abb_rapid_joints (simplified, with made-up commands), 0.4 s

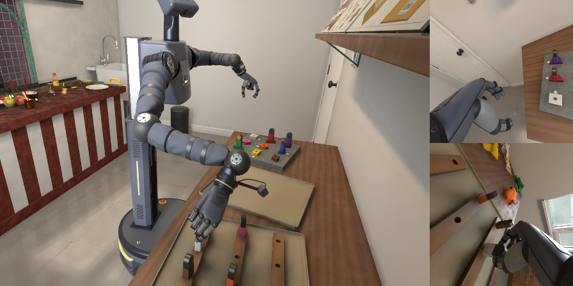R joints 17 62 -15 69 23 -100 71, 354 -697 74, -44 2 -90, -5 -100 0, 14, tips 15 25 124, 15 64 126, 6 43 74, -10 40 66, -21 39 59. L joints 53 82 -52 140 51 -87 78, 418 330 242, 0 0 -100, -92 -38 0, 51, tips 15 -13 124, 24 -79 125, 6 -80 125, -10 -40 66, -21 -39 60. Torso joints 702. Base. Camera 464 -1286 597, -13 91 -39, 98 17 5
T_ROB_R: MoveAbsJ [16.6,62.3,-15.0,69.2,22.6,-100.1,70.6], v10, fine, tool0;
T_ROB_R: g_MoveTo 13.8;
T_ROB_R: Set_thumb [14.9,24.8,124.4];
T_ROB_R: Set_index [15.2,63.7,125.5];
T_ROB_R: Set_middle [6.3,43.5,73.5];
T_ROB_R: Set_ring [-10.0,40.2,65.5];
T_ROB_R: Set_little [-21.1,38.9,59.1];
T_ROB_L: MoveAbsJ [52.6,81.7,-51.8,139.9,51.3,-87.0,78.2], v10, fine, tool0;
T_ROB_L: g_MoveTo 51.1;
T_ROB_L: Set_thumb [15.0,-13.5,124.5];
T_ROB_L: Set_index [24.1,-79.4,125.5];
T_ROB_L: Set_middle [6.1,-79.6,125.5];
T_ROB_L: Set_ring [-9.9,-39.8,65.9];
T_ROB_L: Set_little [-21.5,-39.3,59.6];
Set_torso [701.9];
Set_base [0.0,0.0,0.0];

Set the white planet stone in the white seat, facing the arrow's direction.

T_ROB_R: MoveAbsJ [15.5,63.2,-13.9,70.6,23.5,-100.0,70.7], v20, fine, tool0;
T_ROB_R: g_MoveTo 0.0;
T_ROB_R: Set_thumb [16.1,41.2,120.1];
T_ROB_R: Set_index [18.0,47.6,120.8];
T_ROB_R: Set_middle [6.3,43.5,69.2];
T_ROB_R: Set_ring [-10.0,40.5,61.2];
T_ROB_R: Set_little [-20.1,39.3,54.8];
T_ROB_L: MoveAbsJ [52.6,81.9,-51.8,139.9,51.3,-86.9,78.3], v10, fine, tool0;
T_ROB_L: g_MoveTo 51.6;
T_ROB_L: Set_thumb [15.0,-13.6,124.5];
T_ROB_L: Set_index [24.1,-79.6,125.5];
T_ROB_L: Set_ring [-9.9,-39.9,65.4];
T_ROB_L: Set_little [-21.3,-39.3,59.6];
